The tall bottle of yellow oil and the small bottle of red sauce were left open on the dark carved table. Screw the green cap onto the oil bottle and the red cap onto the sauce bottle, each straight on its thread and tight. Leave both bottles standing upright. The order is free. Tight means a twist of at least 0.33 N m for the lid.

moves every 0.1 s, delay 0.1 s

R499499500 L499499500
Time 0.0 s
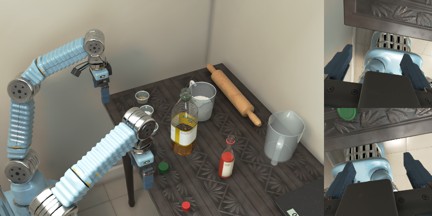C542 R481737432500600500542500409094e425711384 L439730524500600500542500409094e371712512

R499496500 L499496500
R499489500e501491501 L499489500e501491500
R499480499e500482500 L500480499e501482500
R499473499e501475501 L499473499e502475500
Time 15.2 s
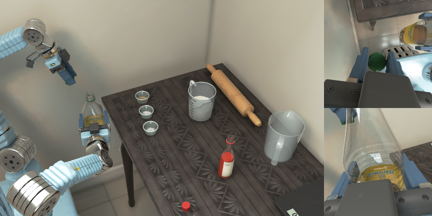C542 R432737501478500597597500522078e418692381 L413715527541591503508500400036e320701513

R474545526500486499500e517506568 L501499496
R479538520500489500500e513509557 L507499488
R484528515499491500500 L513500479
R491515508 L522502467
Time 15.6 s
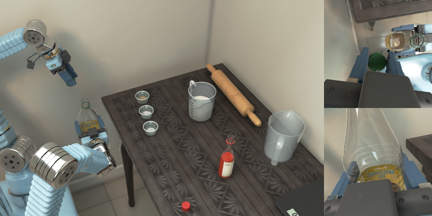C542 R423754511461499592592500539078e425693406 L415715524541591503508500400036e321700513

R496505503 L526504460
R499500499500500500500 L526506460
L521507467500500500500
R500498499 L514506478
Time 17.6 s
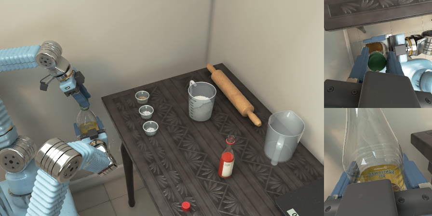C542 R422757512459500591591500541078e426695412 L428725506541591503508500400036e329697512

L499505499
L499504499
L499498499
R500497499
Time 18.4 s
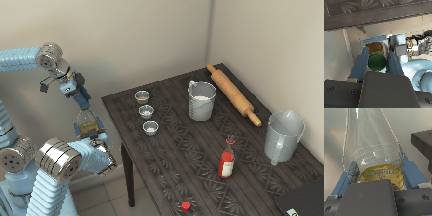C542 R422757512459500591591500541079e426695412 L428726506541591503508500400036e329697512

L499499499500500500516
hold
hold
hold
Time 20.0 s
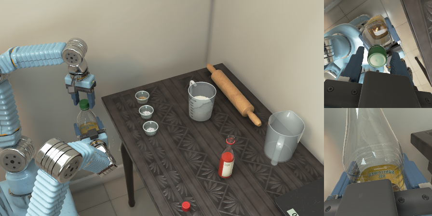C542 R422757512459500591591500541078e426695412 L425728506500600500598500482052e349692512

L499498499500437500500
L499498499500443499500
L500499499500452499500
L500499499500467500500
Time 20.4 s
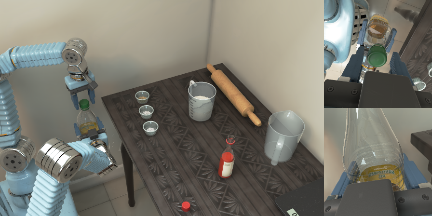C542 R422757512459500591591500541078e426695412 L425728506500600500581500558052e349692512

hold
L499498499500496500500
hold
hold
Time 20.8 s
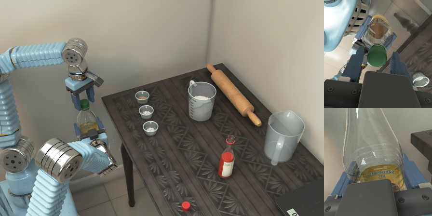C542 R422757512459500591591500541078e426695412 L425728506500600500567500574052e349692512

L500499499501500500460
L500499499501500500460
L499499499500500500460
L499499499500501500462
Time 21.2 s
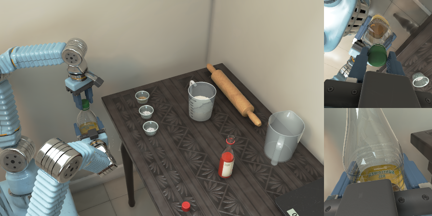C542 R422757512459500591591500541079e426695412 L425728505500600500567500574036e349692512

hold
hold
L500499499500503500500
L500499499500514500500
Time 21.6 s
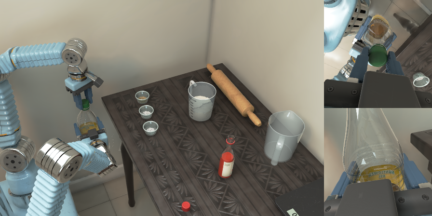C542 R422757512459500591591500541079e426695412 L425728505500600500567500574036e349692512

L500499499500529500500
L499499500500545500500
L499499500500555500500
L499499500500560500500
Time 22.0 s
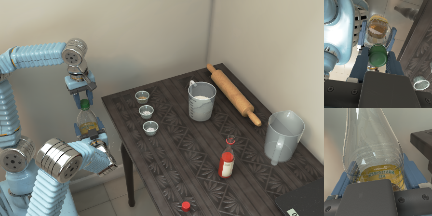C542 R422757512459500591591500541079e426695412 L425728505500600500592500538036e349692512

L500499499501561500500
R499498499 L500499499501562500500
L500499499501562500500
L500499500501562500500
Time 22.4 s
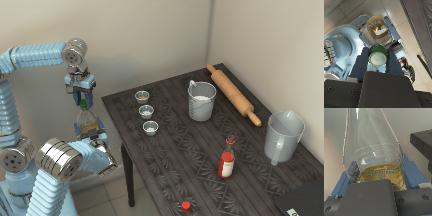C542 R422757512459499591591500541079e426695412 L425728505500600499591500458036e349692512

L500499500501562499500
L500499500501562499500
L500499499501562499500
L500499499501562499500
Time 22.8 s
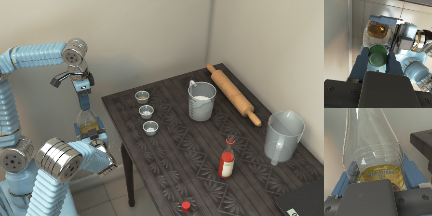C542 R422757513459500591591500541079e426695412 L425728506500600499530499405036e349692512

L500499499501562499500
L500499500501562499500
L500499500501561499500
L501499500501562499500
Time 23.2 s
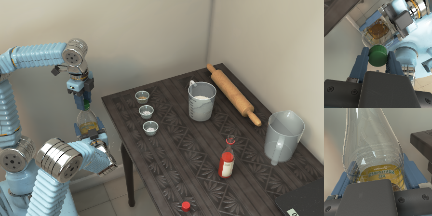C542 R422757512459500591591500541079e426695412 L425728505499600499450499414036e349692512

L501499499501561498500
L501499499500562498500
L500499499500562498500
L500498499500562498500
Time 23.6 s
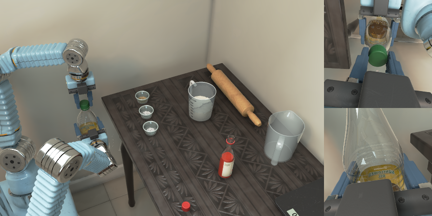C542 R422757512459500591591500541079e426695412 L425729506499600499402498479036e349692512

L500498499500560498500
L501499499500552498500
L501499499500543498500
L500499499500533499500
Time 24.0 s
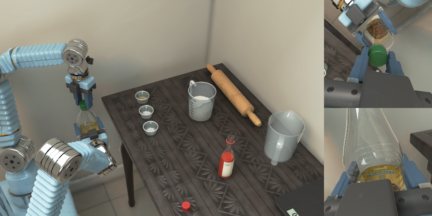C542 R422757512459500591591500541079e426695412 L425729506499600500414499551036e349692512

L500498499500525499500
L500498499500517499500
L500498499500511499500
L500499499500507499500
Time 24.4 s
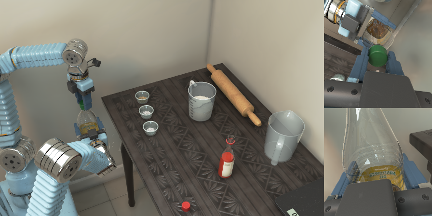C542 R422757512460500592592500540078e426695412 L425729506500600500432500573036e349692512

hold
hold
L499498498500503500512
hold
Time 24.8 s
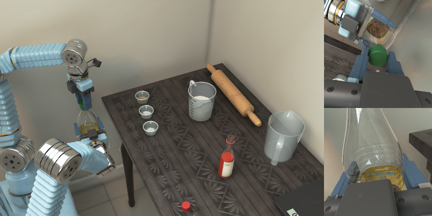C542 R422757512461500592592501539079e426695412 L425729506500600500434500575036e349693512

L499498499500502500500
hold
hold
L499494499
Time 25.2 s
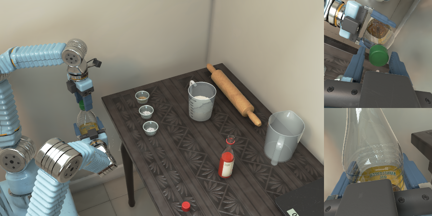C542 R422757512458500591591500542078e426695412 L425729506500600500435500576048e349693512

L499487500500499500500
R500497498 L494480507500494500500
R501495497500501500500 L488476517500487500500
R505487493500503500500 L478478529500478500500
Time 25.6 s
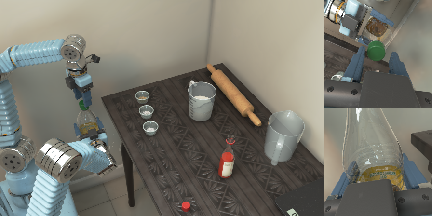C542 R422757512459500591591500541078e426695412 L424724507500600500431500573048e349692512

R511476487500506500500 L471485539500469500500
R517464481500510500500 L468490544500464500500
R522455475500513500500 L468493545500462500500
R523450472500514500500 L474494536501462500500
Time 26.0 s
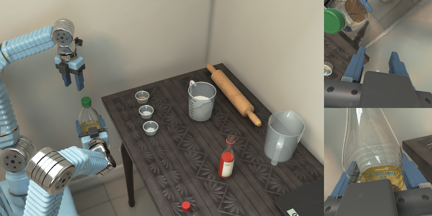C542 R427747507468500595595500532078e423692401 L413718523501600499408501539048e343693512

R525448471501514500500 L481495525501461501500
R526448471501514500500 L489496513501461501500
R526448471501514500500 L496496505500461500500
R526449471501515499500 L499497501500462500500
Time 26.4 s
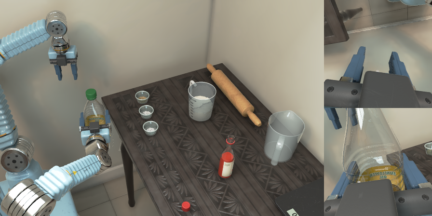C542 R437729496486501599599500514078e416692375 L407717532500600500401500488048e338694512

R528452471501515499500 L500497499500462500500
R534461474500515500500 L500497499500462500500
R542471478500514500500 L499497499500461500500
R551482481501514500500 L499497500500461500500
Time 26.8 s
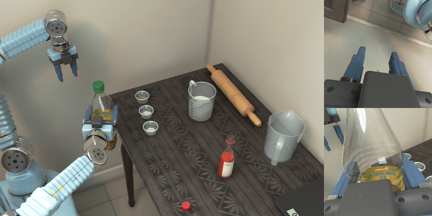C542 R449712485506501600600500494078e410697357 L407716532500600500420500440048e339694511

R559491483501514500500 L499497499500461500500
R562497486500515500500 L499497499500462500500
R562499488500515500500 L499497499500462500500
R563499492500515500500 L499497500500461500500
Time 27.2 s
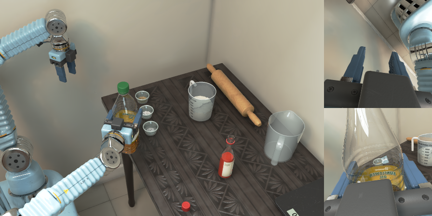C542 R472709479525500597597499475078e410697358 L407716532500600500461500408048e339694511

R563499498500515500500 L499497500500461500500
R563499504500515500500 L500497500500464500500
R563499507500515501500 L499497499500469500500
R559501508500514501500 L499498499500478500500
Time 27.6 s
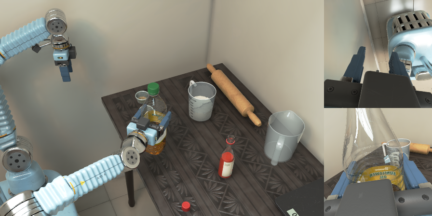C542 R497710478543500590590499457078e415694368 L407715532500600500510500401048e339693510

R555503508500512500500 L499498499500487500500
R544508506500509500500 L499498500500494500500
R532512505500506500500
R518514503e509501521
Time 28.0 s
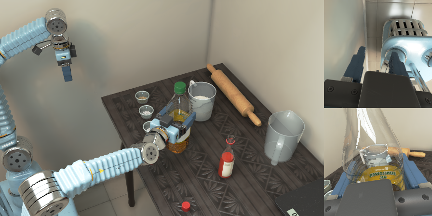C542 R517712481556500583583500444078e423693382 L407715532500600500527500404048e340693510

R508512502 L499499499
R502509501
R500505500
R499502500
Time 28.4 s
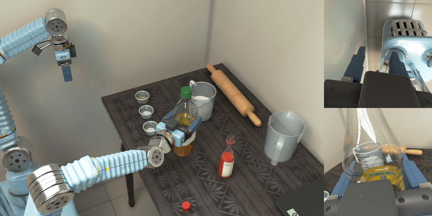C542 R521717482557500582582500443078e426693388 L407715532500600500527500404048e340693510

hold
R499501500500500500505
hold
hold
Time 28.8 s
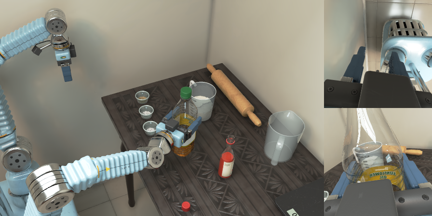C542 R521717482557499582582500443078e426693388 L407715532500600500527500404048e340693510

R500501501
hold
hold
R499498500
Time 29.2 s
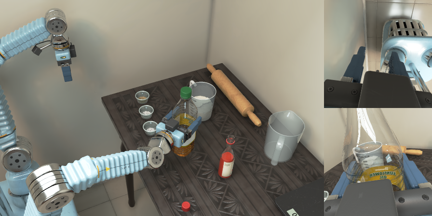C542 R521717482557500582582500443078e426693388 L407715532500600500527500404048e340693510

hold
hold
hold
hold
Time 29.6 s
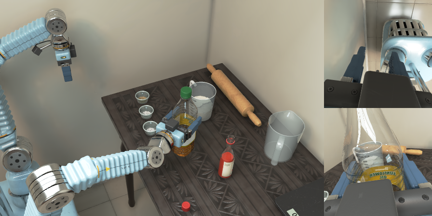C542 R521717482557500582582500443078e426693388 L407715532500600500527500404048e340693510

hold
hold
hold
hold
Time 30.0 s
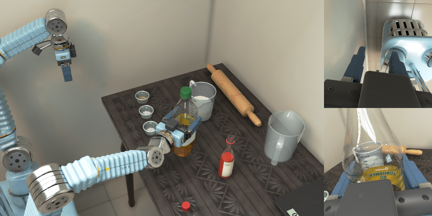C542 R521717482557500582582499443078e426693388 L407715532500600500527500404048e340693510

R499498499500500500516
hold
hold
hold
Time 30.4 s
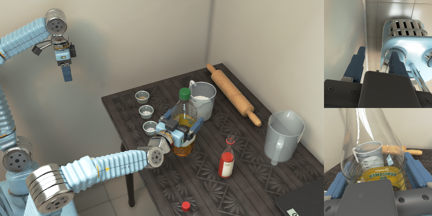C542 R521717482557500582582499443094e426693388 L407715532500600500527500404048e340693510

R498500498 L501499498500501500500
R494501492 L506500492499502498500
R488501483 L514502484499504497500
R479500470 L525505472498507494500
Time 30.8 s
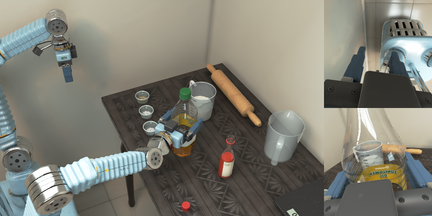C542 R519718480557500582582499443094e425693387 L409715531501600500525499403048e340693510

R474499459500500501500 L534507463498511492500
R477499453499500502500 L540508456497512491500
R487499452497500502500 L542508454497513490500
R506500453495500503500 L543509454497513490500
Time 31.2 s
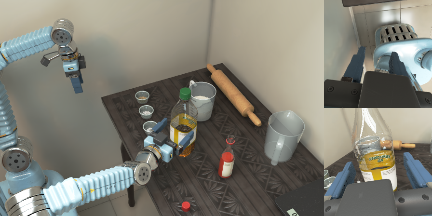C542 R511718464558501582582500442094e418694371 L422718516510599496512495401048e343693510

R522500452492500505500 L543509453497513490500
R534501452491500507500 L544509453497513490500
R538502452490501507500 L543509453497513490500
R540503452490501507500 L543508454496513489500
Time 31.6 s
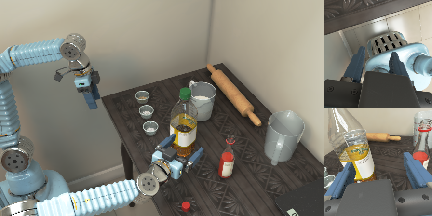C542 R520718446557513581582500442094e415695364 L439723498522597490493491401048e350692511

R539502453490501507500 L542508454496513490500
R539502453490501507500 L542508454497513490500
R538502454490501507500 L542508453497513490500
R536501456490501507500 L543508453497513489500
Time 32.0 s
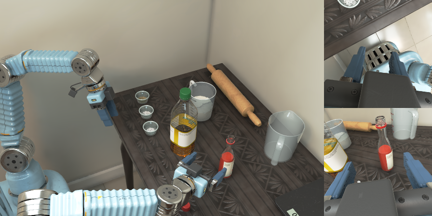C542 R535720427556529578581500442094e422695371 L455726480531593481475489404048e361692511

R532500461492500506500 L542508453496513489500
R523500471494500504500 L542508453496513489500
R514500482496500502500 L542508454497513490500
L542507453497513490500
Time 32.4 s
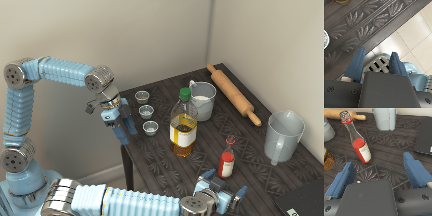C542 R547721413553542574581500442094e435698381 L472730462539588471457489410048e374694510

L542508453497513490500
R499497501 L541508454496513489500
L541508454496513489500
L542507454496513489500
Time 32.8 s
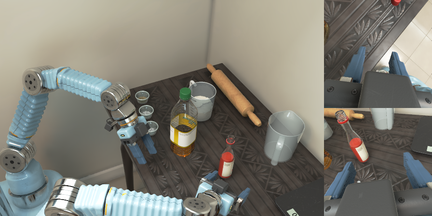C542 R548721412553542573581500441094e437699382 L488734444543581461441492420048e391698505

R499498500 L541507454497513489500
L538507457497512490500
L533506462497511491500
L525504473498508493500
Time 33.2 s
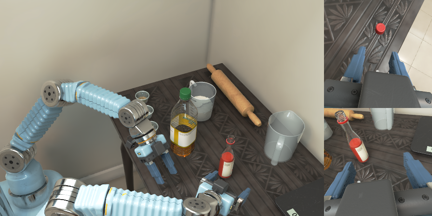C542 R548721412553542573581500441094e437699382 L503737426545574450428497431048e407706497

L515501484
L506498493499502497500
L502498498
hold
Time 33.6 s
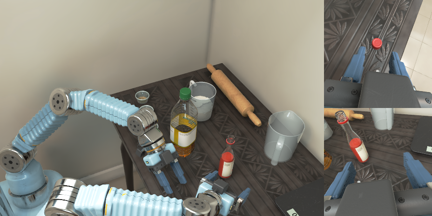C542 R548721412553542573581500441094e437699382 L509738420546571446424500435048e414711492

hold
hold
hold
hold
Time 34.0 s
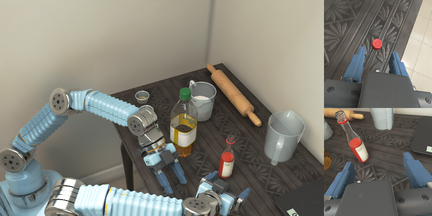C542 R548721412553542573581500441094e437699382 L509738420546571446424500435048e414712492

R498498502 L498498502
hold
hold
hold
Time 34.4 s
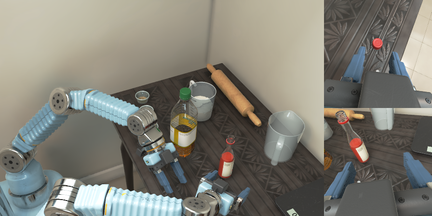C542 R548721412553542573581500441094e437699382 L509738421546571446424500435048e414711493

L502502497
L505507494
L510513489
L513517485
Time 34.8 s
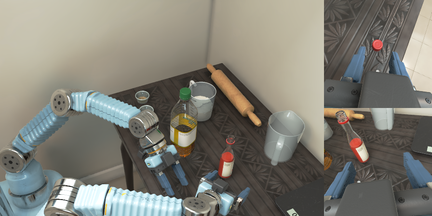C542 R548721412553542573581500441094e437699382 L511740419546571446424500435048e415712492

L514519483
L513519484
L510515488
L507511491
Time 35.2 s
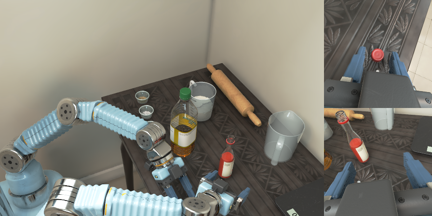C542 R548721412553542573581500441094e437699382 L516748413546571446424500435048e421718486

L504505495
L502502498
hold
hold
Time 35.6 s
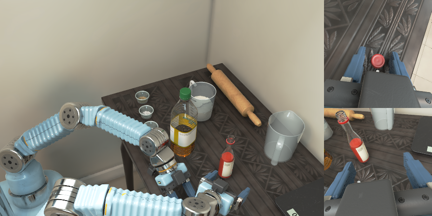C542 R548721412553542573581500441094e437699382 L518751411546571446424500435048e423720483

hold
R499498501500500500481 L499498500500500500460
L499498500500500500460
L499498500500500500461
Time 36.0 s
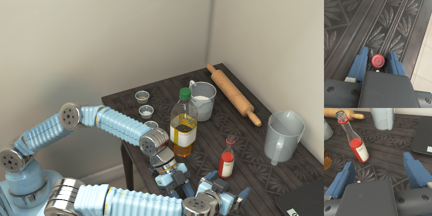C542 R548721412553542573581500441087e437699382 L518751410546571446424500435032e423720483

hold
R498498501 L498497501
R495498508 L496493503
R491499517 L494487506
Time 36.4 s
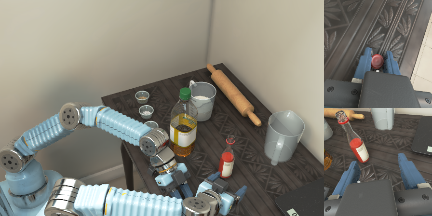C542 R548721413553542573581500441075e437699382 L518751411546571446424500435026e423720483

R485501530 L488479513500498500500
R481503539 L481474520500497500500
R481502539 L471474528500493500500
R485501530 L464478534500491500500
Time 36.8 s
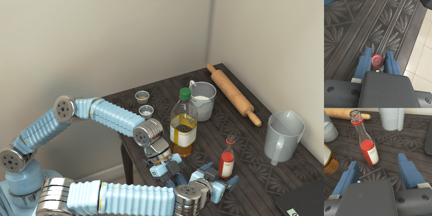C542 R542722425553542573581500441075e432696381 L513743416548571447426500433027e419715487

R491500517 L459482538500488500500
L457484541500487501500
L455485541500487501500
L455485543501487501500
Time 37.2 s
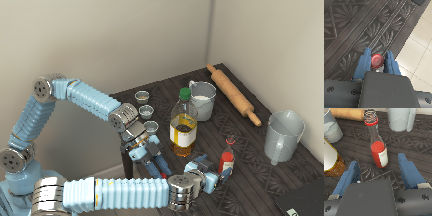C542 R540723431553542573581500441075e428695380 L498737431556570455437500422028e400701498

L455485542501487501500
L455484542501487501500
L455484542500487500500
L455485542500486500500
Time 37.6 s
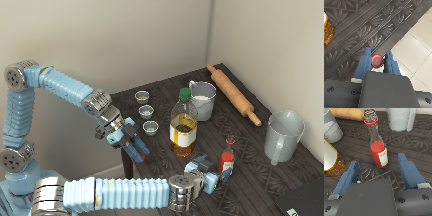C542 R540723431553542573581500442075e429695380 L480731447562570466452500412027e376693506

L455485542500486501500
L455485542501486501500
L455484542501487501500
L454484542501487500500
